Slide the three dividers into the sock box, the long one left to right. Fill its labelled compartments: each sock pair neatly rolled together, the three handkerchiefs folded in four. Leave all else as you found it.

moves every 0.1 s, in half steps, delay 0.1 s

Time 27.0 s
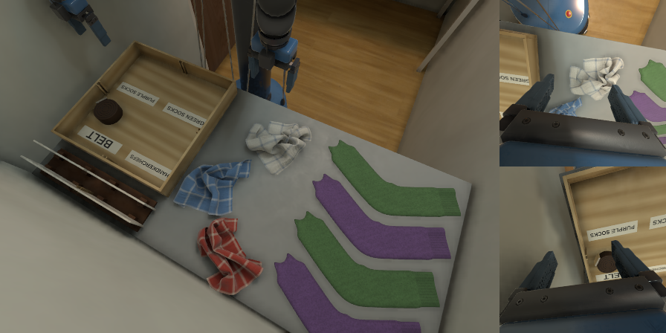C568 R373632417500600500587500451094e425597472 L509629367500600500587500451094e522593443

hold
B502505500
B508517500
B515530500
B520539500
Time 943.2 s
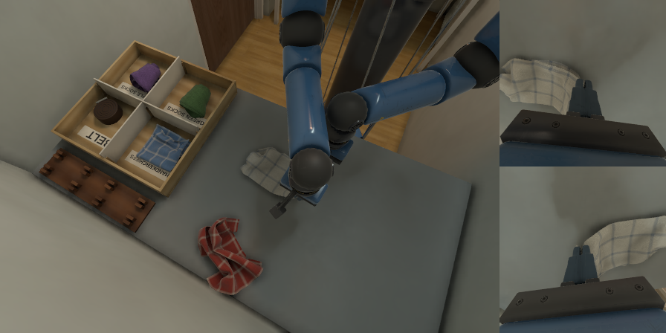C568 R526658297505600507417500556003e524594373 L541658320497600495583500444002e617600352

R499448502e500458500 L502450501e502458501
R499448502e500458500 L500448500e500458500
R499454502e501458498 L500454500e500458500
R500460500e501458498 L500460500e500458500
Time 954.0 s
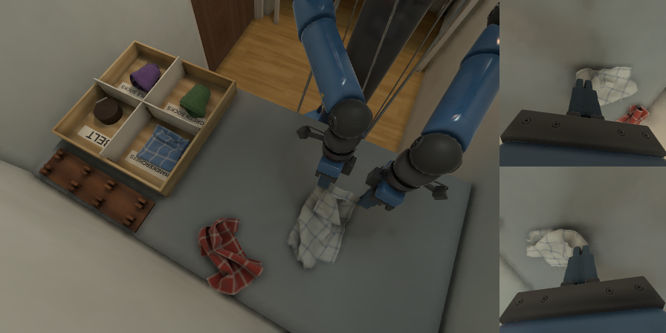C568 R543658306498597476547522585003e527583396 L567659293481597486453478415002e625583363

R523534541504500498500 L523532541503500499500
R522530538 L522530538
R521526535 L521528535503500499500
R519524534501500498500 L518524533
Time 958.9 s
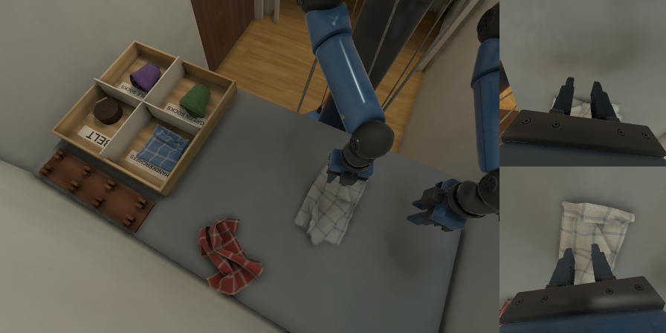C568 R553665308499600499596500471031e532579380 L596654282493600504450500413031e618583356

R499522490503532499500 L498500483
R499520490502530501500 L497498485
R499512495500518500500
hold
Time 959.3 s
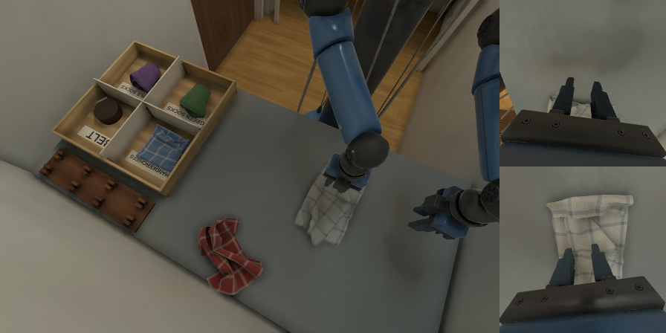C568 R553669306499600501587501451031e533578375 L596654279493600504450500413031e618584353

L500500500
R502498501
hold
hold
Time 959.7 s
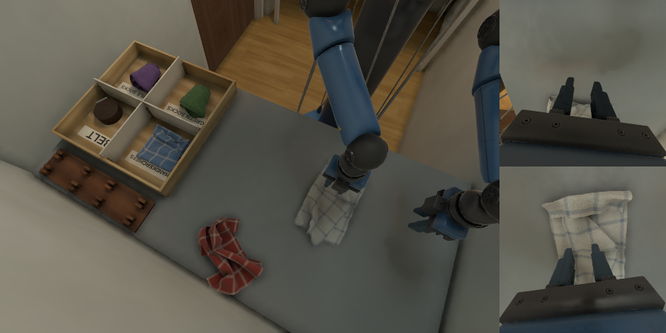C568 R553669306500600500587500450031e533578376 L596654279493600504450500413031e618584353

hold
R501500498
hold
hold
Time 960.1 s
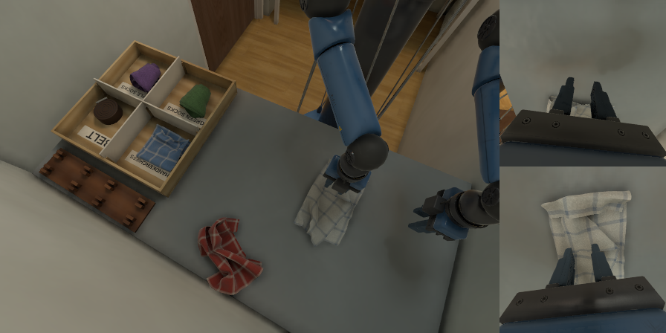C568 R553669305500600500587500450031e533578375 L596654279493600504450500413031e618584353

hold
R499508502
R500514504
R500518504
R501518505
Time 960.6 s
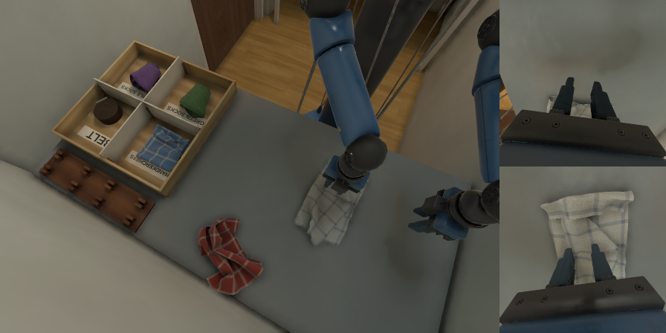C568 R553671306500600500587500450031e533577375 L596654279493600504450500413031e618584353

R501518505
R499516506
hold
R499502502
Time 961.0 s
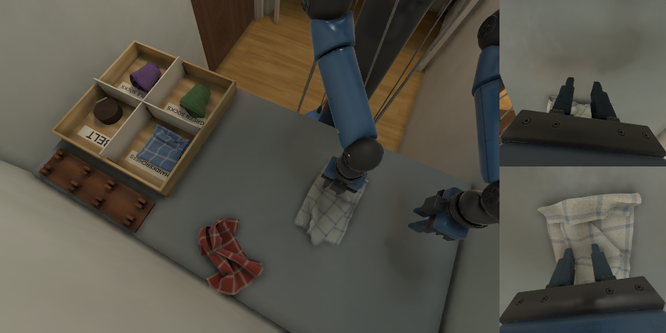C568 R553675307500600500587501450031e534577374 L596654279493600504450500413031e618584353

hold
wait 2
R502502501498500499500
R502504501
R500504500
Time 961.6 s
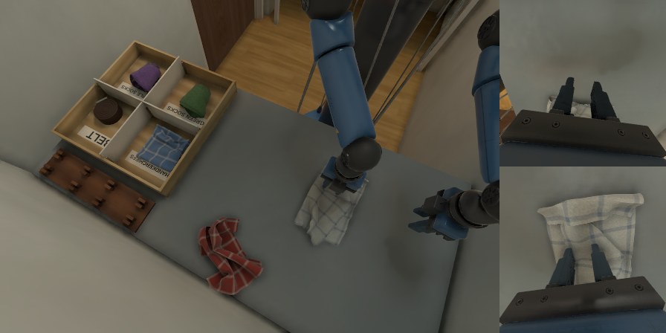C568 R553676307500600500587500450031e534577374 L596654279493600504450500413031e618584353

R501504498
hold
hold
R499500502
R499502502500500500494
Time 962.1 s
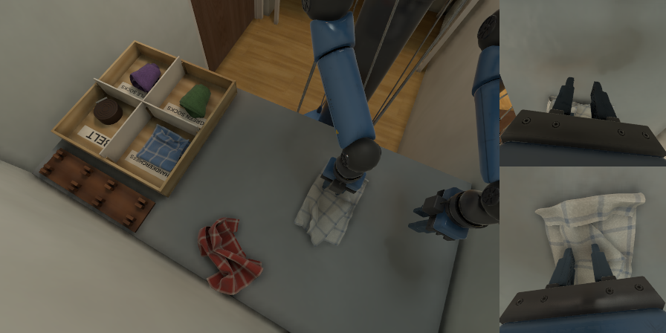C568 R553676307500600500587500450031e534577373 L596654279493600504450500413031e618584353

R497502501
R496502502500500500490
R495502504
R494502503500500500490
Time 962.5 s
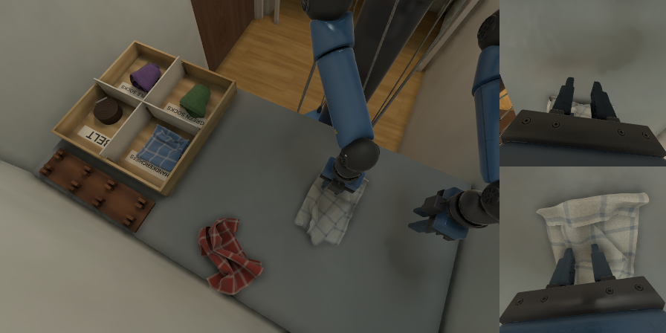C568 R552677308500600500587500450021e533577374 L596654279493600504450500413031e618584353

R494504503500500500492
R495504504500500500490
R493502505500500500493
R490502506500500500495
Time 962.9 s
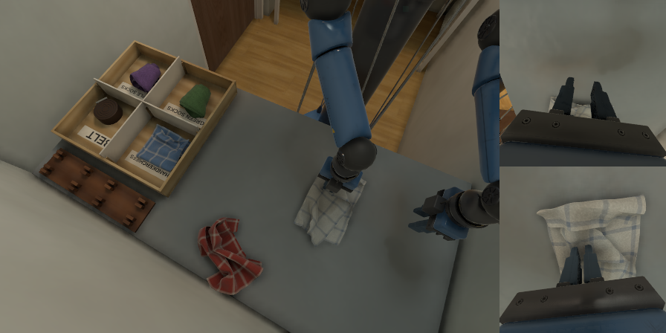C568 R551677308500600500587500450003e533577374 L596654279493600504450500413031e618583353

hold
R498504503
hold
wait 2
R501494503500496500500
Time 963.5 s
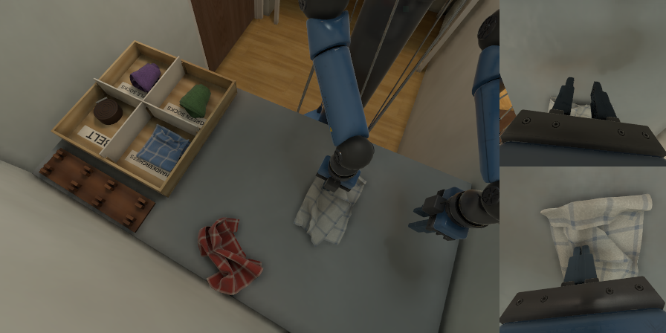C568 R550677309500600499587499450002e532578375 L596654279493600504450500413031e618583353

R504484505500492500500
R507480504500490500500
R508478502502490501495
R506478501502492501500
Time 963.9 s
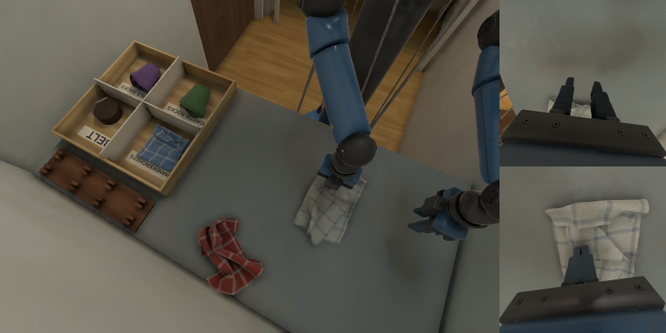C568 R551674309500600500589500455002e532579378 L596654279493600504450500413031e618584353

R506480501500492500500
R507480504500490500500
R505480503500490500500
R503488502
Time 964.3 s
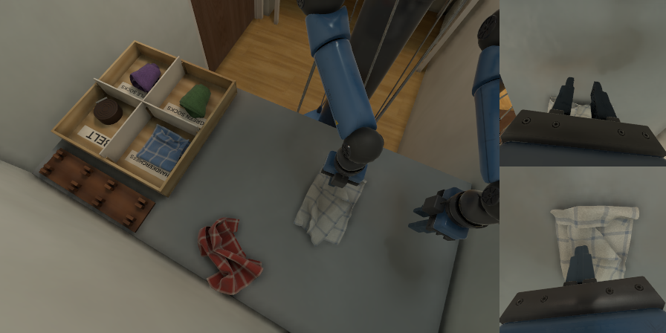C568 R553670310500600500592500462000e532580381 L596654279493600504450500413031e618584353

R502496501
hold
hold
R497490494500514500510 L499490497
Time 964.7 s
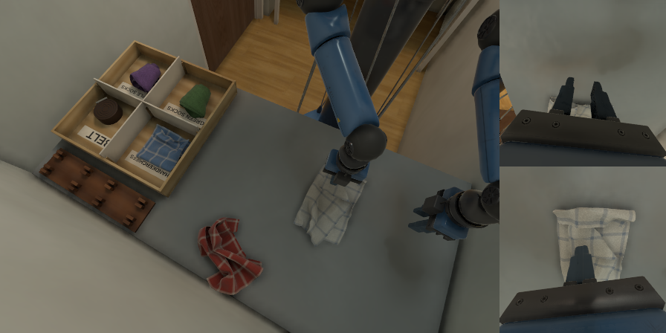C568 R553669310500600500593500463000e532580381 L596654279493600504450500413031e618584353

R494480487500526500508 L498482492
R492476486500530500500 L497480489
R494476487500532500509 L499482490
R493478484502532501500 L499482490
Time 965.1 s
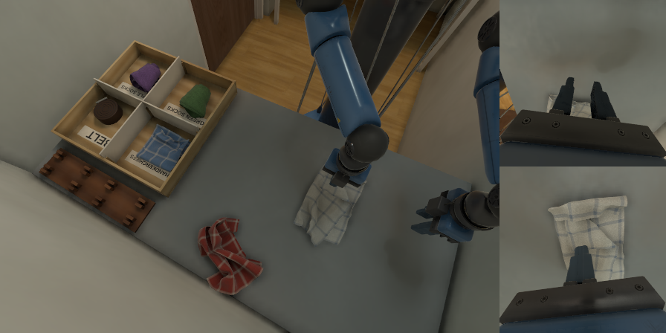C568 R552664307500600500583500444006e531579380 L595650277493600504450500413031e617584352

R493478484500532500505 L499482490
R493478484500530500500 L499482490
R493480484500530500503 L499482490
R493480484500532500500 L497484489
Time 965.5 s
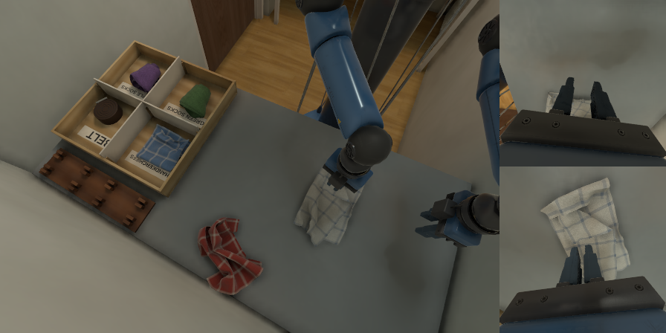C568 R550659303500600500567500426014e531579378 L595647275493600504450500413031e617583350

R493482484501532498503 L497484489
R492482482500530500500 L497484489502498501500
R492482482500530500503 L496486491
R492482482500530500500 L496488491500500500500
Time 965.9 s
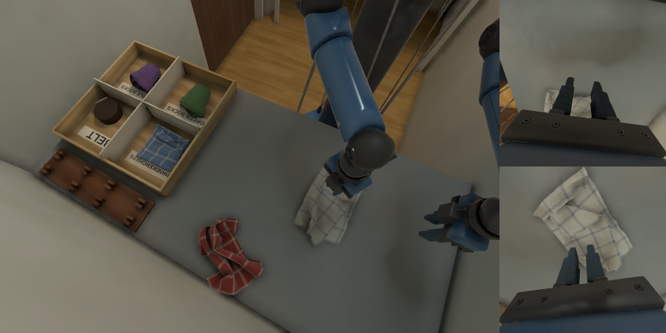C568 R548655300500600500547500412020e531578375 L594643272492600505451501413031e616583347

R492484482500532500500 L497488489
R492486482500532500500 L497488489
R490486481500532500500 L497490489
R490486481500532500500 L497490489
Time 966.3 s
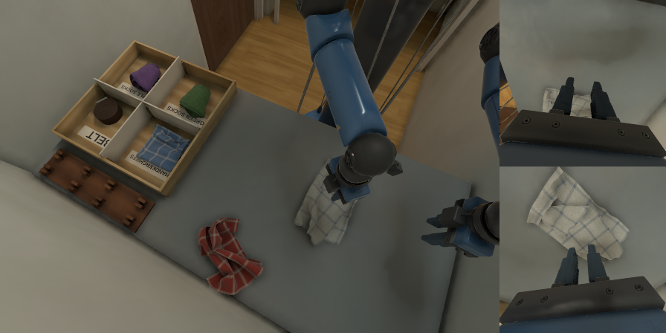C568 R547652295501600500524500403020e531577372 L593641270492600504450500413031e616583345

R491488479500532500504 L497490489
R491488479500532500500 L497490489
R491488479500532500505 L497490489
R492486477500534500500 L497490489
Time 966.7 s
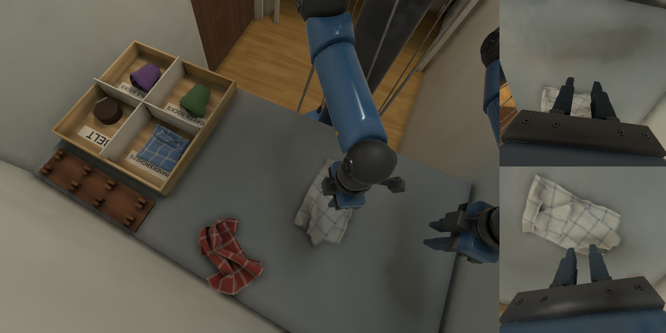C568 R545649291501600500499500400025e531575368 L593639267492600504450500413031e615583342

R492486477500534500500 L495490488
R492488477500532500500 L495490488
R491490476500532500503 L495492488
R491490476500532500500 L495492488
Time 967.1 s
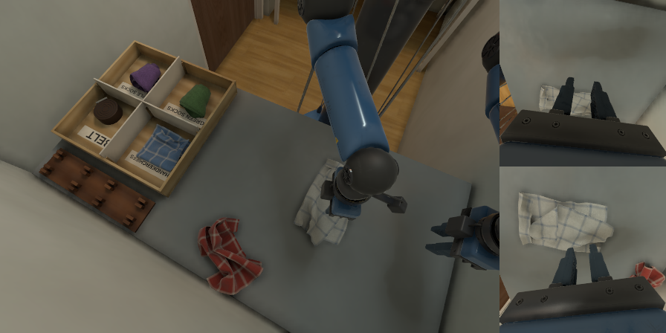C568 R543647286501600500474500403028e531572363 L592637265492600505450500413031e614583340

R492488474500532500500 L495492488
R492490474500532500500 L495494488
R492492474500532500500 L495494488
R492492474500532500500 L495494488
